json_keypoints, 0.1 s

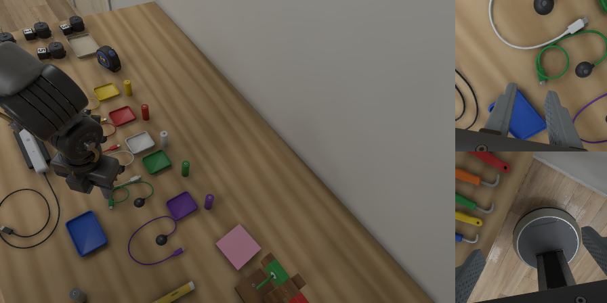R 456 26 1055, 0 0 -100, 0 -100 0, 110. L 219 590 871, 0 0 -100, 100 3 0, 32. Camera 479 350 1487, -3 58 -82, 96 25 15
{"right": {"points": [456.3, 25.9, 1175.0, 456.2, 90.8, 1054.9, 456.3, -39.2, 1055.0]}, "left": {"points": [218.4, 589.7, 991.1, 245.0, 590.5, 871.2, 192.6, 588.9, 871.0]}}

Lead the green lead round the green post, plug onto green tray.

{"right": {"points": [456.4, 25.9, 1174.9, 456.3, 90.8, 1054.8, 456.4, -39.2, 1054.9]}, "left": {"points": [219.3, 589.0, 990.7, 245.8, 590.0, 870.8, 193.5, 588.3, 870.7]}}
